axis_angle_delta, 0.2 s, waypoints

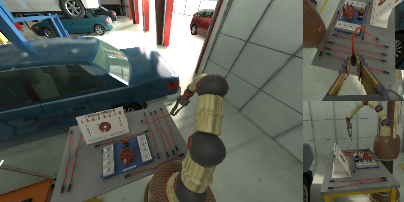R 533 -217 266, -8 50 -86, 97 25 5, 17. Base. Camera 55 160 1013, 66 -22 -71, -32 -95 0

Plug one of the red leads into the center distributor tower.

position: -3.8 4.2 -0.8; rotation: 0.91 0.33 0.26 7.6; gripper: 0.0
base: 0.0 0.0 0.0
